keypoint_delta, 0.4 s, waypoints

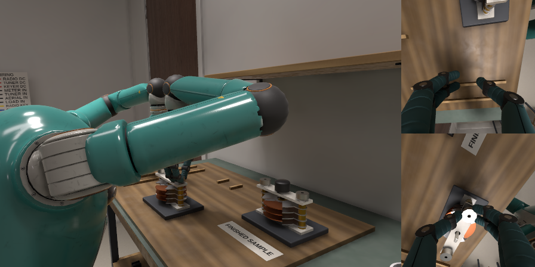R -63 227 761, -1 100 -1, -49 -1 -87, 18, tips 0 -18 145, 12 16 146, -12 18 147. L -148 221 1008, 0 100 1, -93 0 -37, 29, tips 0 24 146, 12 -23 147, -12 -22 147. Base. Camera 346, -1 15 99, 100 4 0

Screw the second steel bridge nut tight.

R499499499506499472497500534t500507497i500495498m500494499 L500500500t500500500i500500501m500500500
